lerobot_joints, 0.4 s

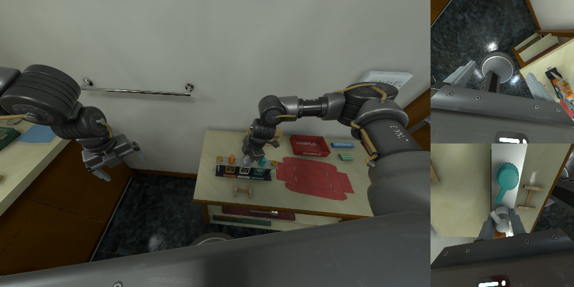R joints 84 35 -103 110 -70 -8 68, 462 -207 953, 0 11 -99, -100 -9 -1, 31. L joints 117 40 -117 134 -69 9 -150, 400 260 1103, 0 0 -100, 47 -88 0, 110. Torso joints 849. Camera 124 -10 1538, 61 -8 -79, -13 -99 0
{"right_j1.pos": 84.3, "right_j2.pos": 35.0, "right_j3.pos": -103.0, "right_j4.pos": 110.5, "right_j5.pos": -70.5, "right_j6.pos": -8.1, "right_j7.pos": 68.5, "right_grip.pos": 28, "left_j1.pos": 117.3, "left_j2.pos": 39.5, "left_j3.pos": -116.8, "left_j4.pos": 134.4, "left_j5.pos": -69.3, "left_j6.pos": 8.9, "left_j7.pos": -150.2, "left_grip.pos": 100, "t1.pos": 849.2}

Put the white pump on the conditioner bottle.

{"right_j1.pos": 84.8, "right_j2.pos": 33.8, "right_j3.pos": -104.9, "right_j4.pos": 114.2, "right_j5.pos": -71.0, "right_j6.pos": -15.3, "right_j7.pos": 130.8, "right_grip.pos": 17, "left_j1.pos": 117.1, "left_j2.pos": 39.5, "left_j3.pos": -116.9, "left_j4.pos": 134.2, "left_j5.pos": -69.3, "left_j6.pos": 8.7, "left_j7.pos": -150.4, "left_grip.pos": 100, "t1.pos": 849.9}
